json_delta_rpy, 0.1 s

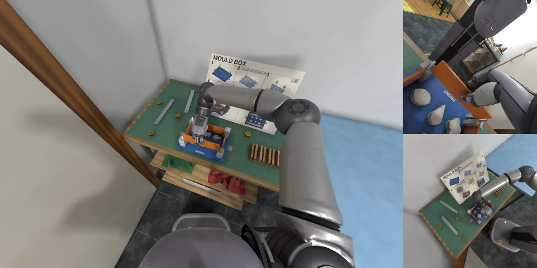R 432 1 869, -8 3 -100, -94 34 8, 1, tips 12 32 105, 20 46 106, 5 46 105, -8 36 47. Base. Head 0 54. Camera 124 -1 1350, 58 0 -81, 0 -100 0

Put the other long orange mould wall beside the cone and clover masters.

{"arm": {"position": {"x": -0.1, "y": 0.2, "z": -8.0}, "grip": 0.00}}
